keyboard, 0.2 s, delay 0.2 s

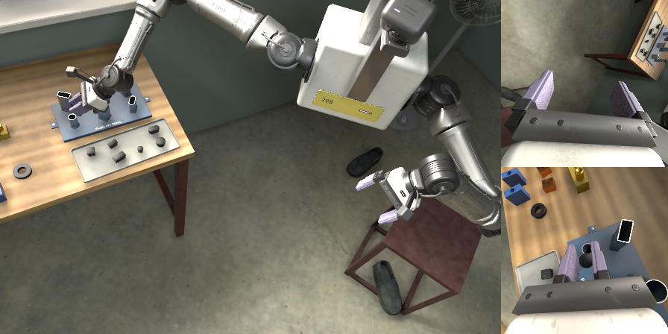R -380 1067 815, -75 62 -21, -27 0 96, 23. L 460 857 449, -56 83 -4, -63 -39 67, 94. Camera 1175, 14 85 51, 99 -16 0

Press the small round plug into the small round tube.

R> x23
